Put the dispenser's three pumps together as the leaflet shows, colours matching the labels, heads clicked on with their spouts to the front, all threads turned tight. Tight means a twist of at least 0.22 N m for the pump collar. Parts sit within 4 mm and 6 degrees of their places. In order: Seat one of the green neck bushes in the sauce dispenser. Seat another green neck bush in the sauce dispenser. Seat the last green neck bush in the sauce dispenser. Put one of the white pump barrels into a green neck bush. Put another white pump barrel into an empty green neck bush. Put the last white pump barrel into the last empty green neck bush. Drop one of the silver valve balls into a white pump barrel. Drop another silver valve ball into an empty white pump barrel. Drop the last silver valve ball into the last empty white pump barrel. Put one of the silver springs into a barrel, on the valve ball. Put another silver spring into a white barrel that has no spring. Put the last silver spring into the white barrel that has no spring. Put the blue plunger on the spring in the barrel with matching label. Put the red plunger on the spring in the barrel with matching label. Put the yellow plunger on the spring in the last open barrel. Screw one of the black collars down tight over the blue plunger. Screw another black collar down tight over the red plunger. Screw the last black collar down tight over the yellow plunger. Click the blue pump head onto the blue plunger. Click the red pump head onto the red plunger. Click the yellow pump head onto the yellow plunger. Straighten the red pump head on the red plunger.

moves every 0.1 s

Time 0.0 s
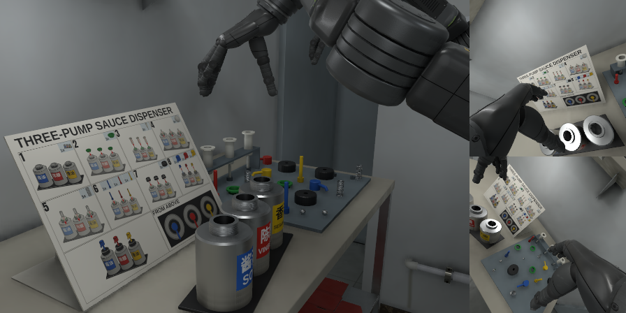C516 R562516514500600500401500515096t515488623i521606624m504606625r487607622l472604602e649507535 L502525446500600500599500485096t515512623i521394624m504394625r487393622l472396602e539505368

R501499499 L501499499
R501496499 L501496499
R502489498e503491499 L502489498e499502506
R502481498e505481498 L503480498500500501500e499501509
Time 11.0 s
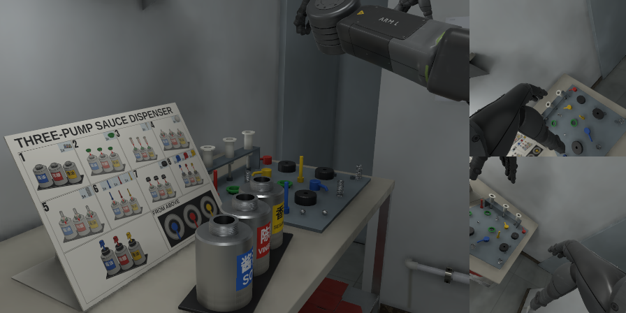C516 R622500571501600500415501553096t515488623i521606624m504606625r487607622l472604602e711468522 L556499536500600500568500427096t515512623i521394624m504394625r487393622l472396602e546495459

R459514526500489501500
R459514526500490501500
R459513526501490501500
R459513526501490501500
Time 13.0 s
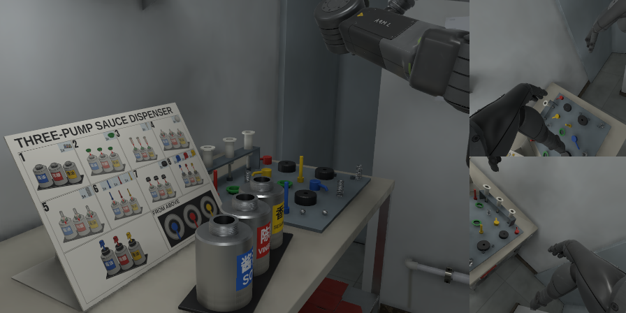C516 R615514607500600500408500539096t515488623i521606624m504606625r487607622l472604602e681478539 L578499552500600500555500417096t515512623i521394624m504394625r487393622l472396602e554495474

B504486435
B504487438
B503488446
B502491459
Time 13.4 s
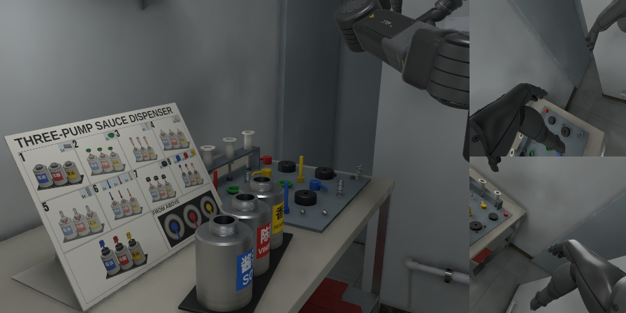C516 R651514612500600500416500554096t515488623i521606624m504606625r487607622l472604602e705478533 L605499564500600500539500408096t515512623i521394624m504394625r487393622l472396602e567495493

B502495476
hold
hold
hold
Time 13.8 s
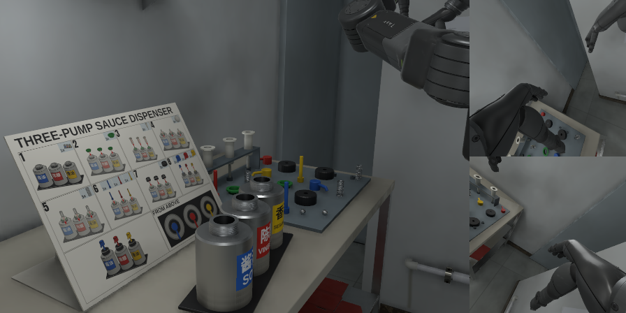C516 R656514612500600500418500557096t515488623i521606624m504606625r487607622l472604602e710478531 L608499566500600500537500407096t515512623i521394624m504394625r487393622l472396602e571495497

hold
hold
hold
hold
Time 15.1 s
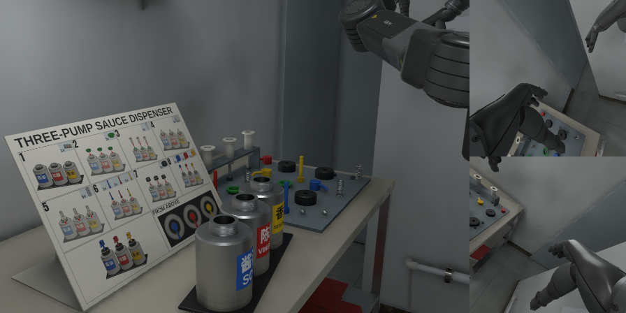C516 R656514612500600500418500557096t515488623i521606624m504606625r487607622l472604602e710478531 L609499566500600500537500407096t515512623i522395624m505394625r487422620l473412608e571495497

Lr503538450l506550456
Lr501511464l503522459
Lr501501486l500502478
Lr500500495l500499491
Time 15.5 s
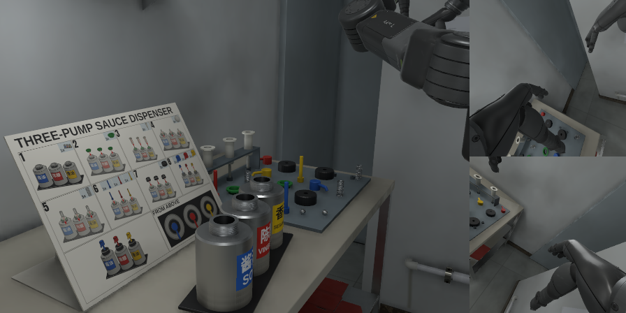C516 R656514612500600500418500557096t515488623i521606624m504606625r487607622l472604602e710478531 L609499566500600500537500407096t515512623i523394624m506394625r490460568l478462565e571495497

L499497498t500497501i501507501m500504500
L498492496t500491501i501513501m500509500e498491497
L494490491t500489501i500514501m500512500e490487494
L487498481t500488500i500512500m500512500e474492491
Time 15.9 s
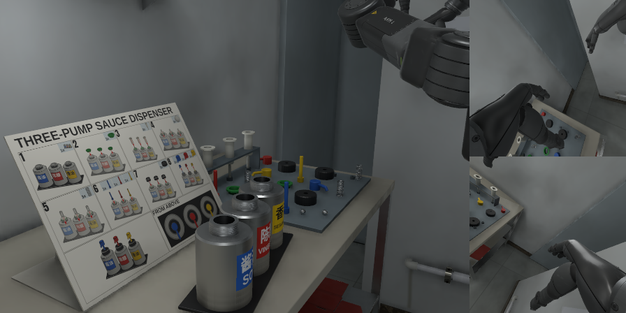C516 R656514612500600500418500557096t515488623i521606624m504606625r487607622l472604602e710478531 L608496565500600500537500407084t515504624i524407626m506402625r490460567l478461560e569492496

L480511472t500489500i500510500m500512500e461501489
L474523465t500488500i500504500m500511500e448505482
L471531462t500493500i500504500m500505500e444505476
L469535462t500498500i500501500m501500500e445501470
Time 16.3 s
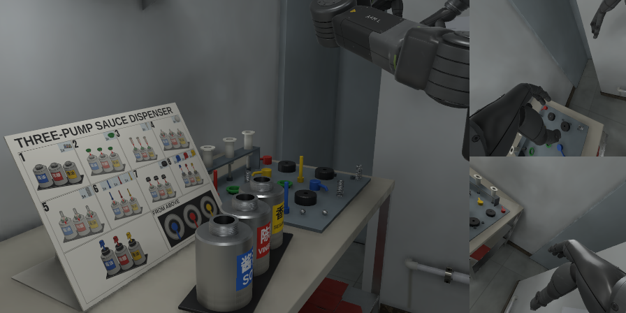C516 R656514612500600500418500557096t515488623i521606624m504606625r487607622l472604602e710478531 L600503554500600501537501407062t515492624i524415626m506415625r490460567l478461560e550493489

L469536463t500487499i499508499m500506499r500499498l501499498e449499466
L468536464t500499500i500501500m500501500r500499499l501500499e454505466
L468535465m500502500e459514468
L466536466t500505500r500500501
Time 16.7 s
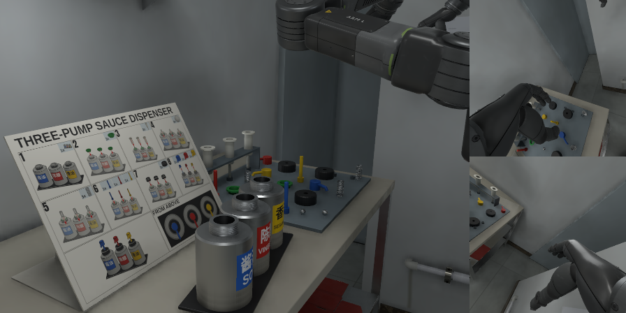C516 R656514612500600500418500557096t515488623i521606624m504606625r487607622l472604602e710478531 L586520538500600500537500407054t515487624i524418625m506417625r490460565l479461559e530496476

L465536467
L464536469
L463535470
L462535471
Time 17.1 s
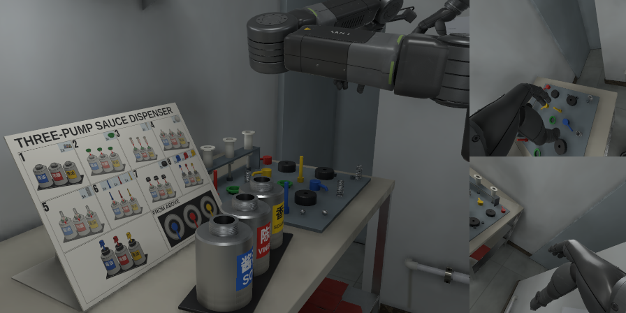C516 R656514612500600500418500557096t515488623i521606624m504606625r487607622l472604602e710478531 L571535526500600500537500407057t515489624i524418626m506417625r490460566l479461559e516506460

L462535472
L461536474
L460536475
L459535477
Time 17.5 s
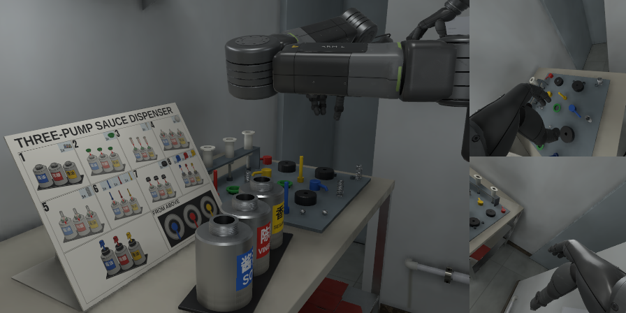C516 R656514612500600500418500557096t515488623i521606624m504606625r487607622l472604602e710478531 L558548517500600500537500407057t515489624i524418626m506417625r490460566l479461559e507516439

L459535478
L458536479500499500500
L458536480
L457535482
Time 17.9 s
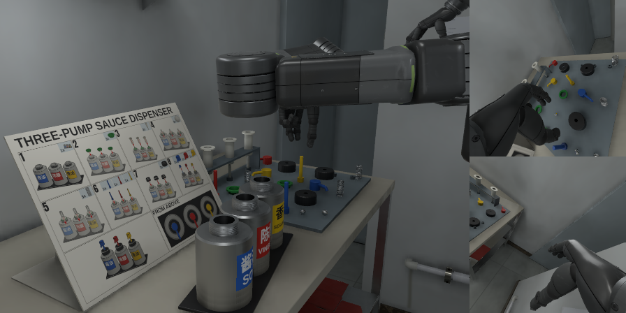C516 R656514612500600500418500557096t515488623i521606624m504606625r487607622l472604602e710478531 L539564507501600500537500407057t515489624i524417626m506417625r490460566l479461559e505520417

L456535484
L457536485
L458537486
L459538488
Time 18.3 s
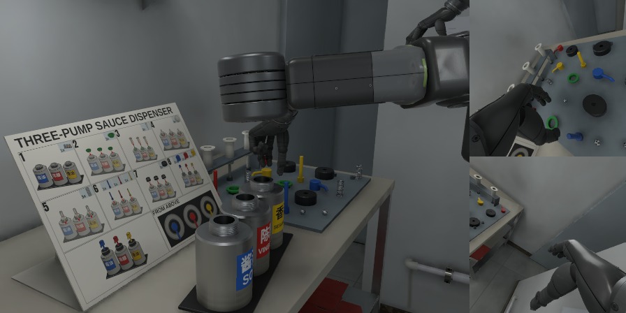C516 R656514612500600500418500557096t515488623i521606624m504606625r487607622l472604602e710478531 L521580501501600500537499407057t515489624i524417626m506417625r490460566l479461559e506519403

L464538490
L476533494
L488525497
L497512499
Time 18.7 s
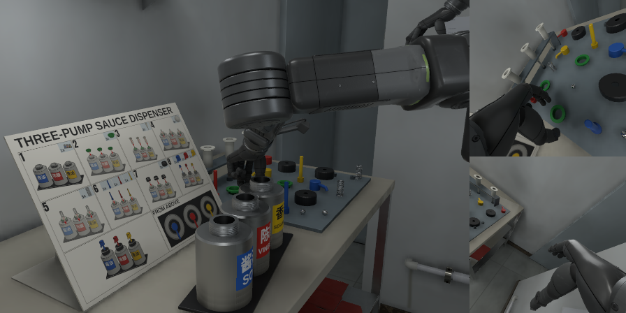C516 R656514612500600500418500557096t515488623i521606624m504606625r487607622l472604602e710478531 L510593498501600500537500407057t515489624i524417626m506417625r490460566l479461559e507521401

L500503499
hold
hold
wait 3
L502498499
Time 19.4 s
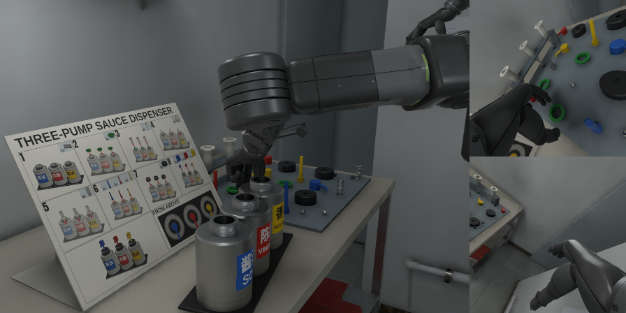C516 R656514612500600500418500557096t515488623i521606624m504606625r487607622l472604602e710478531 L509595498500600500538500407057t515489624i524417626m506417625r490460566l479461559e507521402

L502497499
hold
hold
hold
L502506503
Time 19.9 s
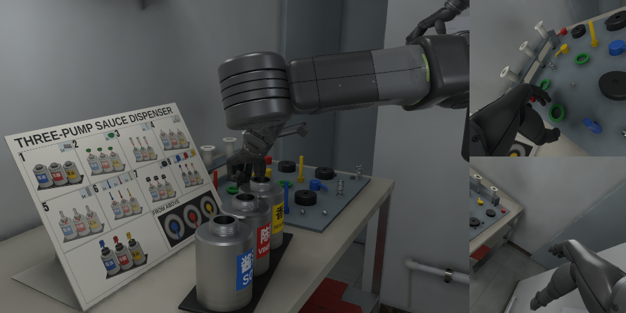C516 R656514612500600500418500557096t515488623i521606624m504606625r487607622l472604602e710478531 L510594498500600500538500407057t515489624i524417626m506417625r490460566l479461559e507521401

L504513506500500501500
L504516505
L502514502
L501509500
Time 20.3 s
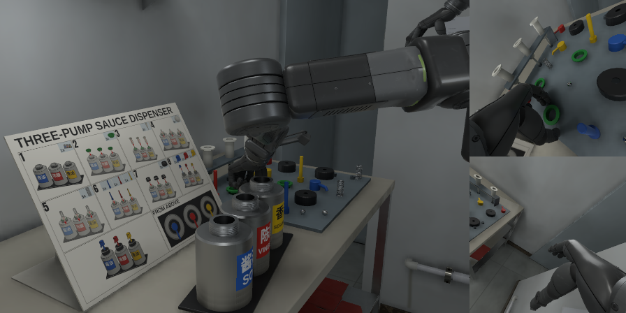C516 R656514612500600500418500557096t515488623i521606624m504606625r487607622l472604602e710478531 L511600500500600500538500407057t515489624i524417626m506417625r490460566l479461559e506523405

hold
hold
hold
hold
L500499499t500494500i500505500m500505500
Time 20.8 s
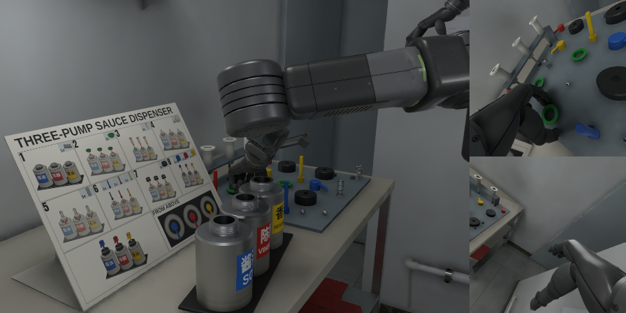C516 R656514612500600500418500557096t515488623i521606624m504606625r487607622l472604602e710478531 L511601500500600500538500407056t515489624i524418625m506417625r490460566l479461559e506524405

L500497499
Lm500505500
Lt500496500i500505500m500505500
L501498499t500496500i500505500m500505500
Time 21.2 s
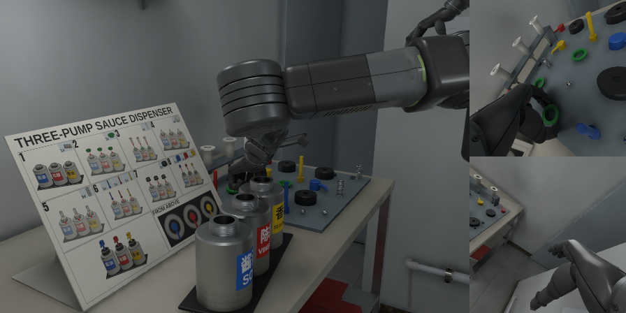C516 R656514612500600500418500557096t515488623i521606624m504606625r487607622l472604602e710478531 L510600500500600500538500407045t515483624i524423626m506423625r490460566l479461559e506524405

Li500505500m500505500
Lt500497500i500505500m500505500
Lt500501500i500501500m500505500
Lt500497500i500501500m500501500
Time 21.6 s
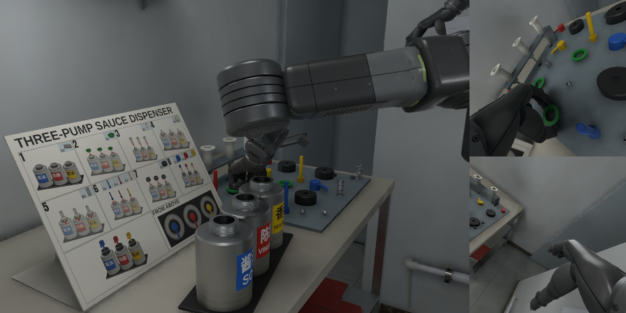C516 R656514612500600500418500557096t515488623i521606624m504606625r487607622l472604602e710478531 L510600500500600500538500407040t515483624i524427626m506429626r490460566l479461559e506524405

Lt500492499i500503499m500501499r500500497l500499498
Lt500491499l500500497
Lt500491499i499505499m500503499r500500497
Lt500493499m500504499r500500497l501500498
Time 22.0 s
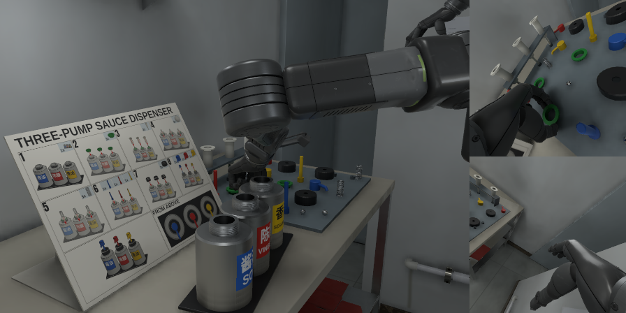C516 R656514612500600500418500557096t515488623i521606624m504606625r487607622l472604602e710478531 L510600500500600500538500407038t515480624i524427625m506428625r490460563l479461557e506524405

L501493499t501493499r500500497l501499498
L501482498r500500497l501499498
L499470491501503500500
L498461479502506500500r500499498l500500498
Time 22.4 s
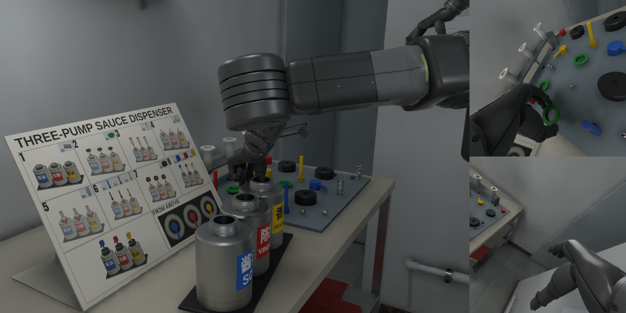C516 R656514612500600500418500557096t515488623i521606624m504606625r487607622l472604602e710478531 L510592498500600501535501406038t515481624i524428625m506428625r490460560l479460554e507521402

L496458467503509501500
L495458460503512501500
L494459457503513501500r500499498l500499499e522475449
L494461456503513501500e527478450
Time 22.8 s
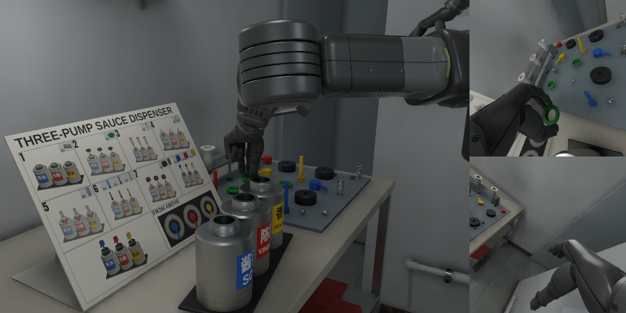C516 R656514611500600500418500557096t515488623i521606624m504606625r487607622l472604602e710478531 L508576482498600505520505402038t515481624i523428625m506428625r490459558l479460553e513510383

L493464453504514500500e532481450
L492470449503515500500e535486453
L491474447504516500500e536494458
L491481445504517500500e536506461
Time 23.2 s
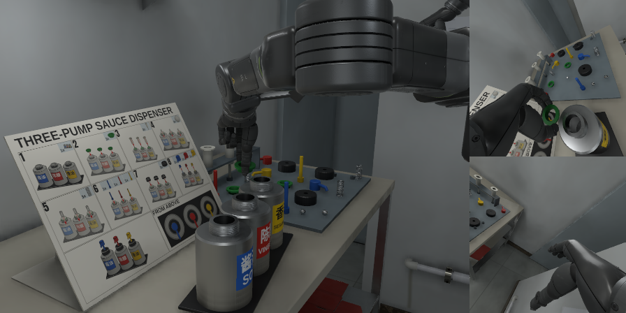C516 R656514611500600500418500557096t515488623i521606624m504606625r487607622l472604602e710478531 L504564462499599511499511401038t515481624i523428625m506428625r490458557l479459552e527505364

L491487443505517499500e535516465
L491491442505518498500
L491493442504518498500
L491494442504518499500
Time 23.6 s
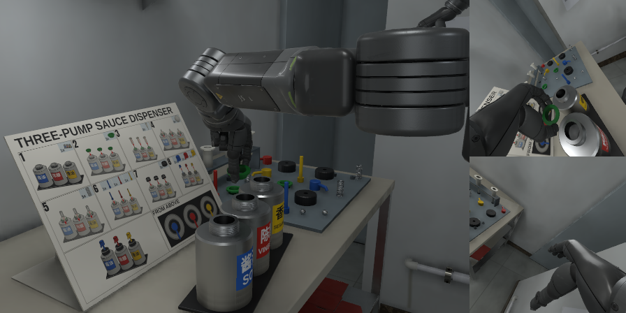C516 R656514611500600500418500557096t515488623i521606624m504606625r487607622l472604602e710478531 L501561439503598518476518405038t515481624i523428625m506428625r490458557l479459552e540512352

L491494442503518499500
L490494442503518498500
L490497445503517497500
L491503450502515497500
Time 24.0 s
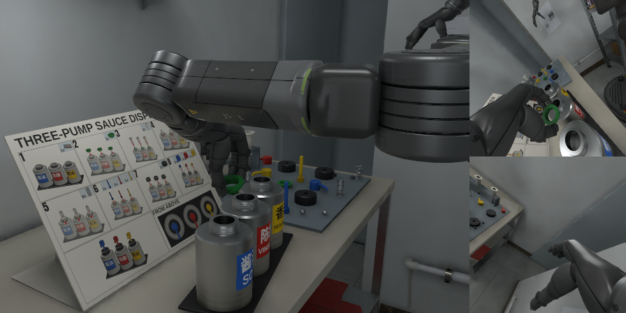C516 R656514611500600500418500557096t515488623i521606624m504606625r487607622l472604602e710478531 L497559416510597523455525415038t515481624i523428625m506428625r490458557l479459552e544516349

L494509463501512498500
L496513479500507499500
L498512491
L500507498
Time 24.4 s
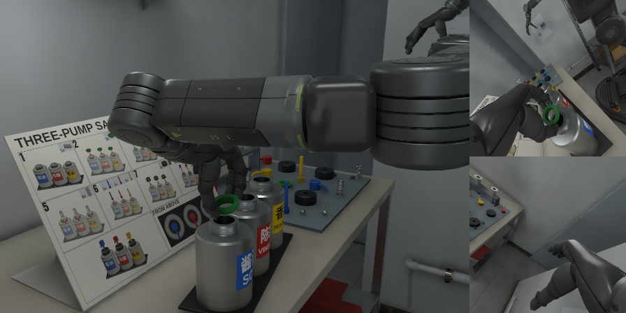C516 R656514611500600500418500557096t515488623i521606624m504606625r487607622l472604602e710478531 L496563408513596523448527419038t515481624i523428625m506428625r490458557l479459552e543518350

hold
hold
hold
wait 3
L500499502
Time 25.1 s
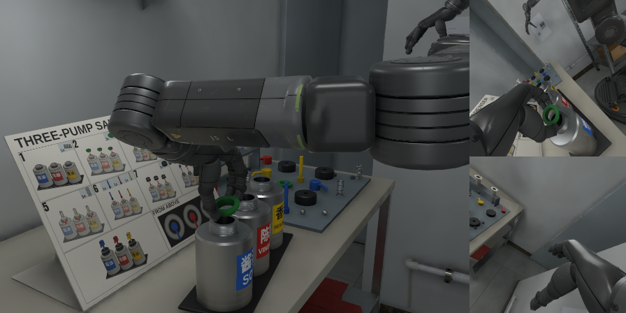C516 R656514611500600500418500557096t515488623i521606624m504606625r487607622l472604602e710478531 L496564408513597522448526419038t515481624i523428625m506428625r490458557l479459552e543518350

hold
hold
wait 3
Lt499492499i500504500r499499500
hold
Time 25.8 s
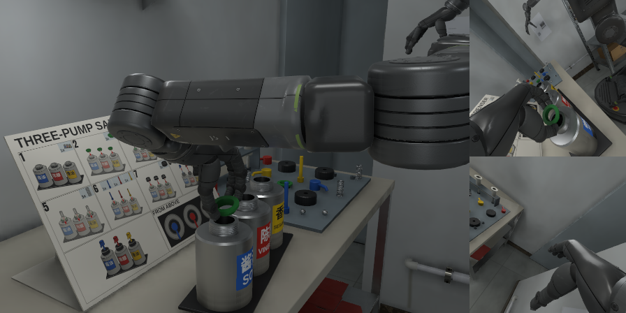C516 R656514611500600500418500557096t515488623i521606624m504606625r487607622l472604602e710478531 L496564408513597522448526419038t515481624i524428625m506428625r490458557l479459552e543518350

hold
hold
L500504500499501500500
L500508500499501499500
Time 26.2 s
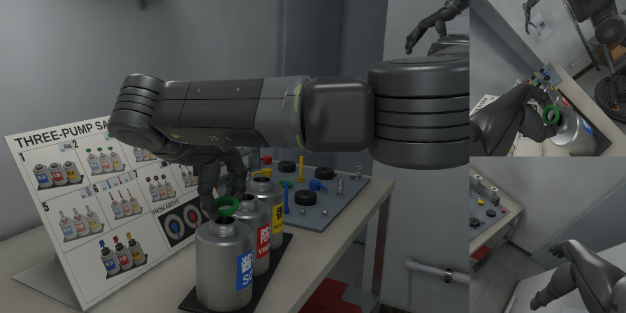C516 R656514611500600500418500557096t515488623i521606624m504606625r487607622l472604602e710478531 L496564408513597522448526419038t514481624i524428626m506428625r490458558l479459552e542518350

L499507500
L499504499t502492499
L499501499
L500500499
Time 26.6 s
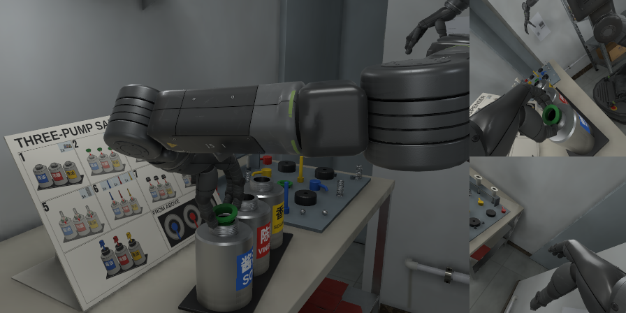C516 R656514611500600500418500557096t515488623i521606624m504606625r487607622l472604602e710478531 L495567407514597522447526419038t515481624i524428626m506428625r490458558l479459552e541518351

L500499499
L500499500499500501500
L501499502494500504500
L503500504488500508500
